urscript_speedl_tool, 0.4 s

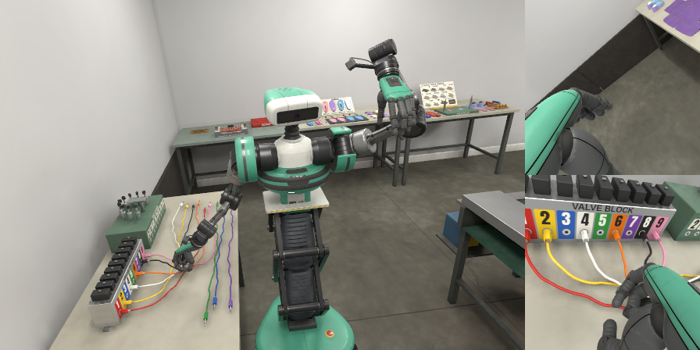R -407 856 1020, -14 93 -33, -88 4 48, 7, tips 18 31 107, 18 63 108, 6 43 74, -10 40 66, -22 39 59. L 342 266 884, 0 100 0, -7 0 100, 96, tips 15 12 123, 21 -106 124, 4 -106 125, -13 -107 122, -28 -104 102. Base. Camera 1766, -4 40 91, 100 9 0

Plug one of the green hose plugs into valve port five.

speedl(in_tool([0.047, -0.252, 0.095, 0.24, -0.03, -0.79]), a=5) # right
rq_move(236) # right
set_thumb([0.000, 0.000, 0.000]) # right
set_index([0.000, 0.000, 0.000]) # right
set_middle([0.000, 0.000, 0.000]) # right
set_ring([0.000, 0.000, 0.000]) # right
set_little([0.000, 0.000, 0.000]) # right
speedl(in_tool([0.000, 0.000, 0.000, 0.00, 0.00, 0.00]), a=5) # left
rq_move(0) # left
set_thumb([0.000, 0.000, 0.000]) # left
set_index([0.000, 0.000, 0.000]) # left
set_middle([0.000, 0.000, 0.000]) # left
set_ring([0.000, 0.000, 0.000]) # left
set_little([0.000, 0.000, 0.000]) # left
set_base([0.000, 0.000, 0.000])
